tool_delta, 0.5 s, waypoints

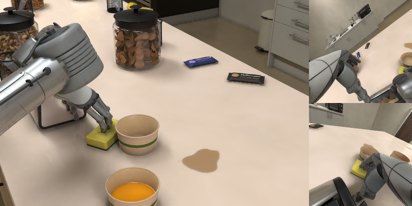R -182 573 961, 14 96 26, 89 -1 -45, 87, tips 10 0 133, 25 102 135, 7 103 135, -11 104 131. L -251 256 1095, 0 100 0, -87 0 -48, 104, tips 9 10 133, 25 -112 135, 7 -113 135, -11 -113 131. Camera 614, -1 48 88, 100 2 0

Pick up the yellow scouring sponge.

R470481484500500500499t500500500i500500500m499500500r499498500 L500500500500500500500
